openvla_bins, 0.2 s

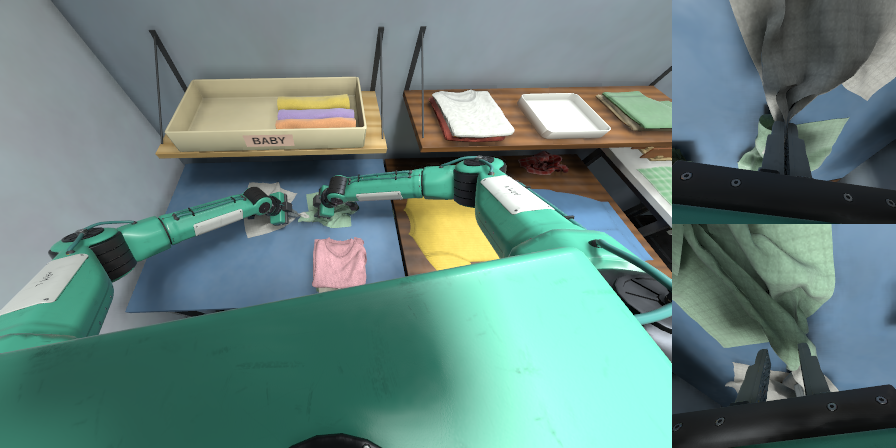R -75 -54 892, -41 26 88, -2 96 -29, 30. L -168 -39 894, 39 16 91, -9 -97 21, 2. Base. Camera 807, 0 -50 -87

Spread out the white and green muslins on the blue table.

124 130 126 122 128 128 154 128 128 128 128 128 128 2 128 128 128
